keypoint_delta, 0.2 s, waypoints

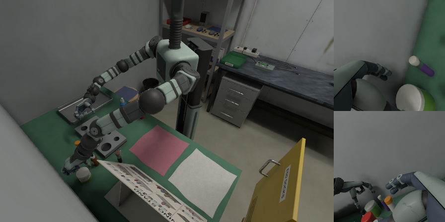R -403 628 619, 58 14 -80, -81 0 -59, 63, tips 13 2 105, 20 77 106, 5 77 105, -9 34 55. L -365 704 354, 0 100 -1, 93 0 37, 77, tips 12 5 105, 20 -84 105, 5 -84 106, -8 -34 56. Base. Camera 801, 3 68 73, 100 -4 0

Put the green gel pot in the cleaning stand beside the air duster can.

R500500500504500503496500497t500500500i500500500m500501500r500500500 L501500500496500498504500501t500500500i500500500m500500500r500500500 B500500500
